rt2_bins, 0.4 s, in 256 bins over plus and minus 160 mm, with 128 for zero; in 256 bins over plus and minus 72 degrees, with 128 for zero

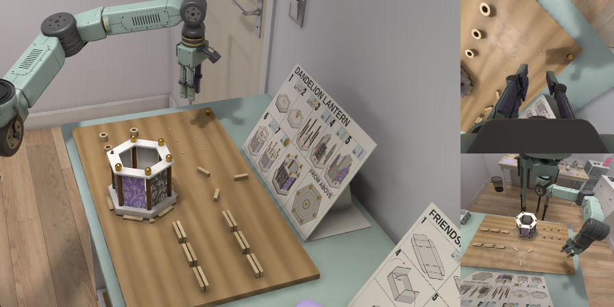R 801 -2 157, -1 -1 -100, 94 35 -1, 34. Base. Camera -122 -1272 1054, 53 62 -58, 78 -62 5

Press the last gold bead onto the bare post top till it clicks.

0 184 153 90 128 128 104 182 128 128 128
